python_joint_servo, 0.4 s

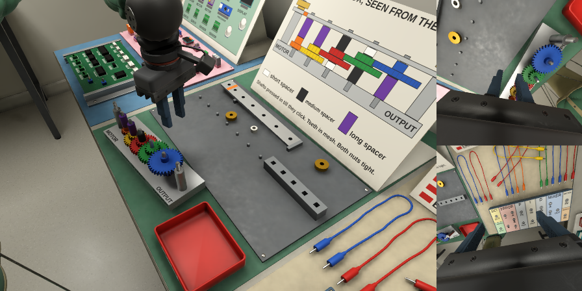R joints 135 67 -109 103 -68 108 -144, 660 -479 282, 0 0 -100, 0 -100 0, 110. L joints 114 37 -99 124 109 -84 17, 578 43 92, 0 0 -100, -92 -38 0, 28. Torso joints 482. Camera 421 -437 485, 34 63 -70, 86 -51 -4
right.servo_j([2.358, 1.171, -1.907, 1.796, -1.194, 1.885, -2.508])
right.gripper.move(0.110)
left.servo_j([1.990, 0.646, -1.729, 2.167, 1.898, -1.467, 0.301])
left.gripper.move(0.028)
torso.move(0.482)

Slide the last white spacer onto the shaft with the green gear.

left.servo_j([1.958, 0.575, -1.789, 1.996, 1.861, -1.433, 0.444])
